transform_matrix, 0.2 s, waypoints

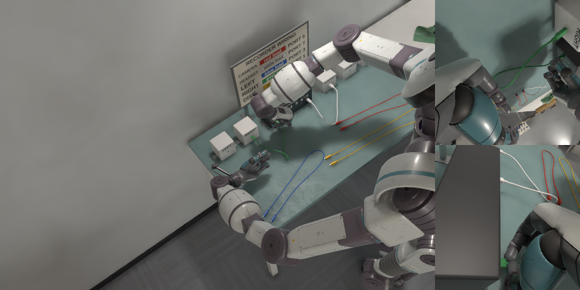R 642 -343 30, 18 -2 -98, -78 -61 -13, 0, tips 18 48 133, 28 65 136, 9 54 86. L 608 -94 131, -49 -77 41, 18 38 91, 11, tips 21 -36 153, 23 -80 155, 9 -54 93. Base. Camera 108 778 1560, 40 -47 -79, -88 -44 -19
right matrix: 0.598 -0.780 0.185 0.642 -0.791 -0.611 -0.022 -0.343 0.130 -0.133 -0.983 0.030; gripper: 0.000; thumb: 0.018 0.048 0.133; index: 0.028 0.065 0.136; middle: 0.009 0.054 0.086
left matrix: 0.854 0.181 -0.488 0.608 -0.518 0.375 -0.768 -0.094 0.044 0.909 0.414 0.131; gripper: 0.011; thumb: 0.021 -0.036 0.153; index: 0.023 -0.080 0.155; middle: 0.009 -0.054 0.093
base: 0.000 0.000 0.000

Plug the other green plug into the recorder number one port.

right matrix: 0.595 -0.782 0.186 0.648 -0.793 -0.609 -0.023 -0.346 0.131 -0.134 -0.982 0.031; thumb: 0.025 0.052 0.132; index: 0.029 0.058 0.132
left matrix: 0.854 0.182 -0.487 0.609 -0.518 0.375 -0.769 -0.094 0.043 0.909 0.414 0.130; middle: 0.009 -0.054 0.092
